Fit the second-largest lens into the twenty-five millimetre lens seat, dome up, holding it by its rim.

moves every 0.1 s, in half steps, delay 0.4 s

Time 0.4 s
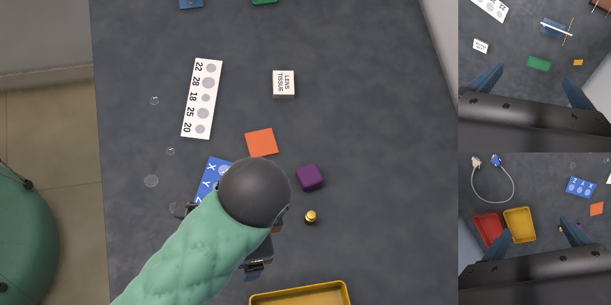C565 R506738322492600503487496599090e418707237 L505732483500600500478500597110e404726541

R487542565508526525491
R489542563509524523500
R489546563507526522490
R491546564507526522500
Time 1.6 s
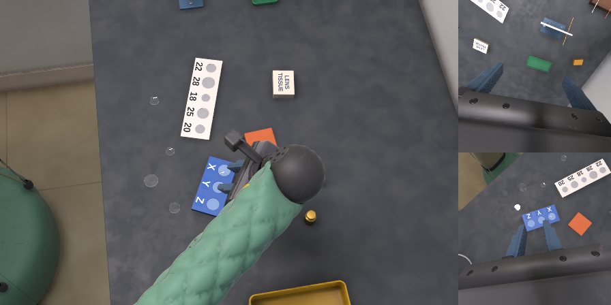C565 R500770362452580536548490587031e431731259 L505732483500600500478500597110e404726541

R494560544507524522500
R496554534506520518500
R497544520504514511500
R495530511
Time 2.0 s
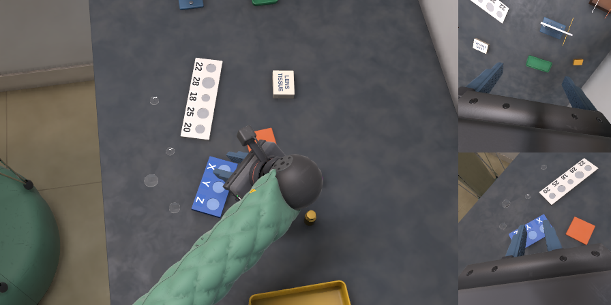C565 R499783374447569550565495575031e431740264 L505732483500600500478500597110e404726541

hold
R498498501500500500500
R498496500
hold
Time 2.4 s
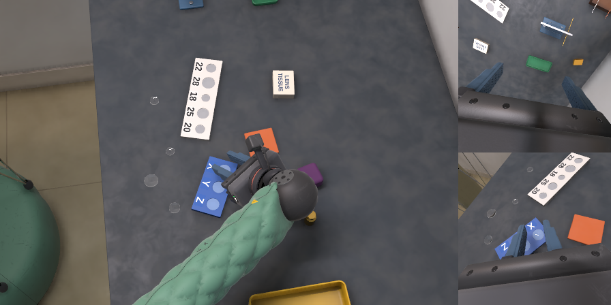C565 R499793379446562558573500568031e429747268 L505732483500600500478500597110e404726541

hold
hold
R496494501
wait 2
R498496501
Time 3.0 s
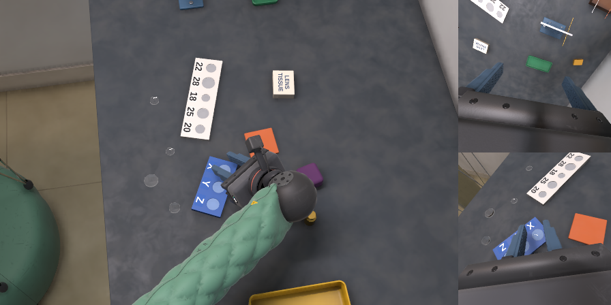C565 R499794379446562558573500568031e429747268 L505732483500600500478500597110e404726541

hold
R498498501
R497510503
R497522503
R497522503
R498518501
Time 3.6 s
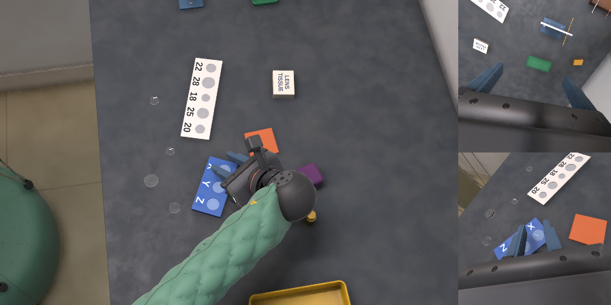C565 R498793379446562558573500568031e429747268 L505732483500600500478500597110e404726541

R498512501
R498508501
hold
hold
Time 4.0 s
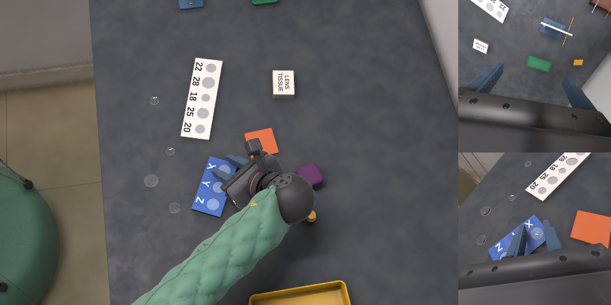C565 R498798379446562558573500568031e429749269 L505732483500600500478500597110e404726541

hold
R500500502500500500497
hold
R498500501500500500497
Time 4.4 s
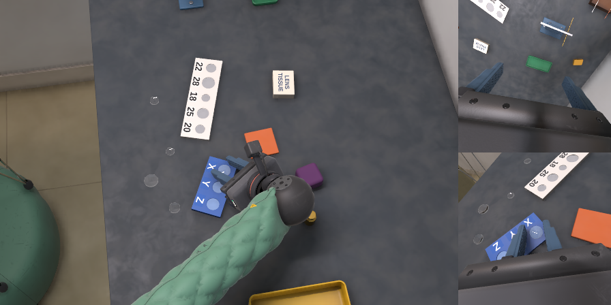C565 R498799379446561558573500568031e429749269 L505732483500600500478500597110e404726541

hold
R495500503499500498497
hold
hold
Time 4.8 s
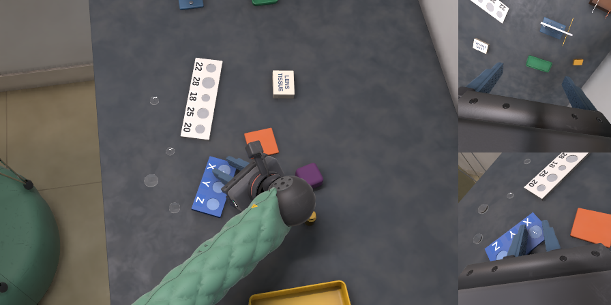C565 R499799379446561558573500568025e429749269 L505732483500600500478500597110e404727541

hold
R498494501
R495486505
R491476520
R486470540
R479474563
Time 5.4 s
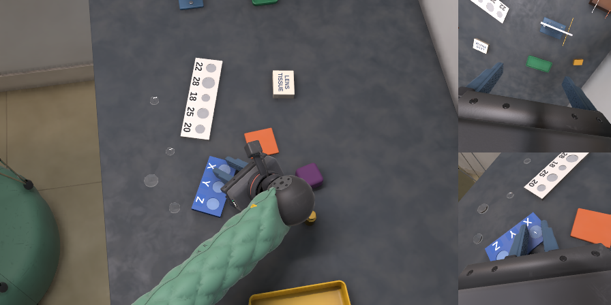C565 R498799379446561558573500568024e429749269 L505732483500600500478500597110e404726541

R473482578
R468490589
R470496590
R473504578
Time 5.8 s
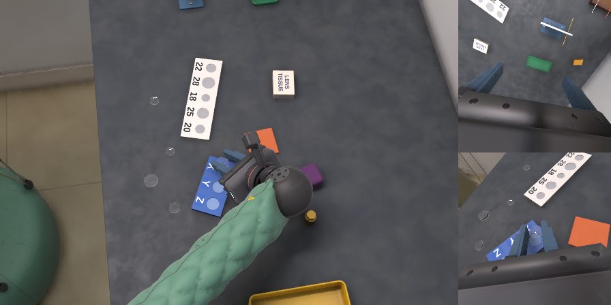C565 R497795385447562558573500568024e430749271 L505732483500600500478500597110e404726541

R476508564
R483512545
R490512524500502500500e509508529
R493508511
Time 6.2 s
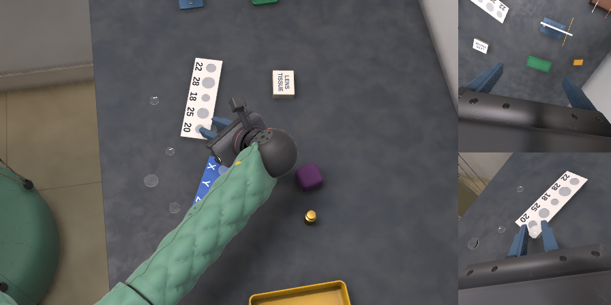C565 R491794402446562558573500568024e433752278 L505732483500600500478500597110e404726541

R497500503
hold
hold
R498500501
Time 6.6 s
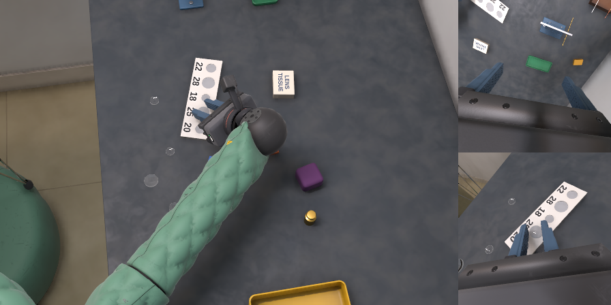C565 R488797412447562558574500568024e434755284 L505732483500600500478500597110e404726541

R498504501500498500500
R496504501
R498502501
R498502500
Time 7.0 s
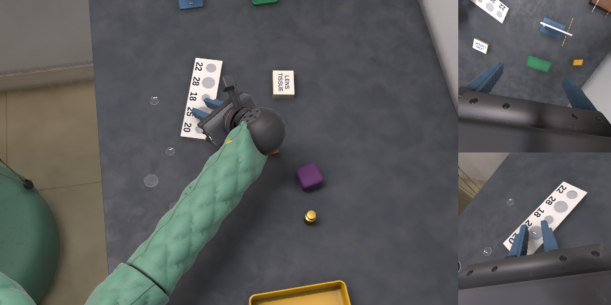C565 R488797413447562558574500568024e434755284 L505732483500600500478500597110e404726541

hold
R498500500
R498502500
hold
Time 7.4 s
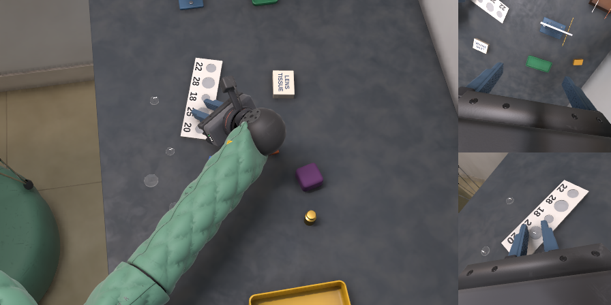C565 R488799413446561558573500568024e434755285 L505732483500600500478500597110e404726541

hold
R498500501500500500506
hold
hold
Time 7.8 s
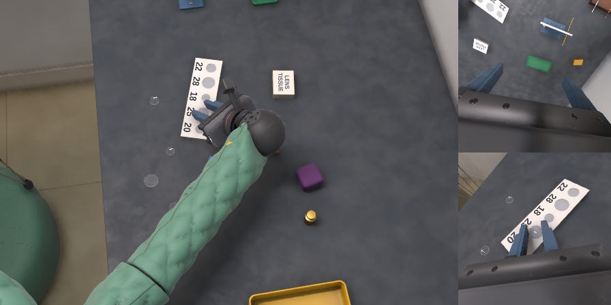C565 R488799413446561558573500568025e434755285 L505732483500600500478500597110e404726541

hold
hold
hold
R498482500
R501462496
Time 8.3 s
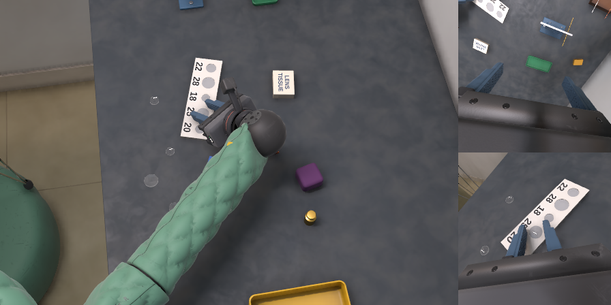C565 R488799413446561558573500568031e434756285 L505732483500600500478500597110e404726541

R509438490
R514424483
R523418475
R526418469
R525426471
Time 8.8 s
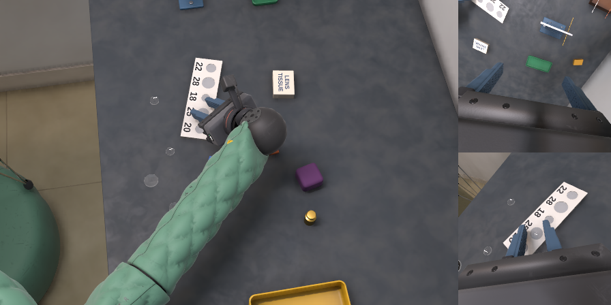C565 R488794412446561558573500568031e435753283 L505732483500600500478500597110e404726541

R521442474
R512468484
hold
R498498501
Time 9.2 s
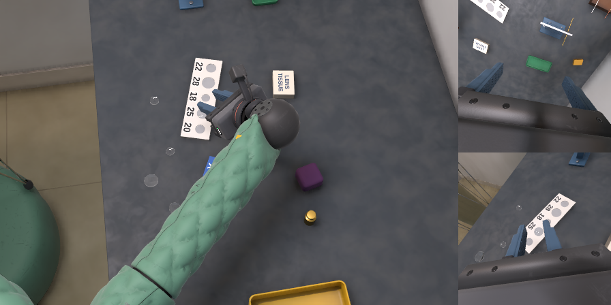C565 R494777406446562558573500568031e438746280 L505732483500600500478500597110e404726541

hold
hold
hold
hold
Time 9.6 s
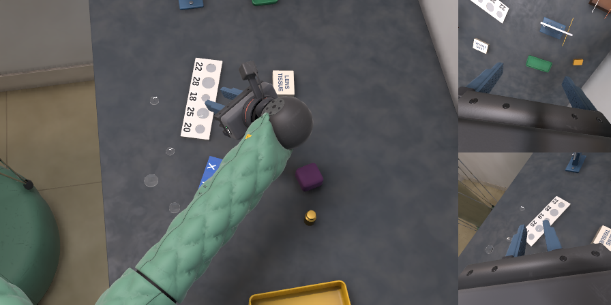C565 R496772403446561558573500568031e438744279 L505732483500600500478500597110e404726541

hold
hold
hold
hold
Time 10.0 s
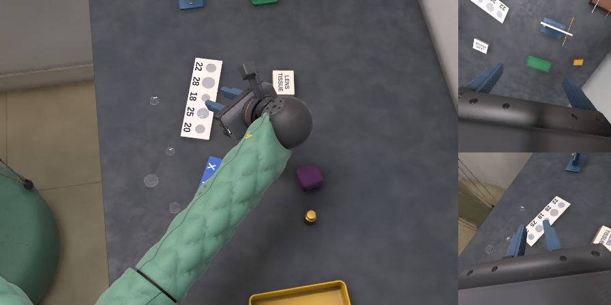C565 R496772403446561558573500568031e438744279 L505732483500600500478500597110e404726541

hold
hold
hold
hold
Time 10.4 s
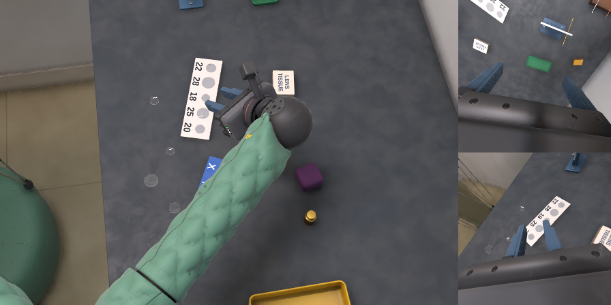C565 R496772403446561558573500568031e438744279 L505732483500600500478500597110e404726541

done
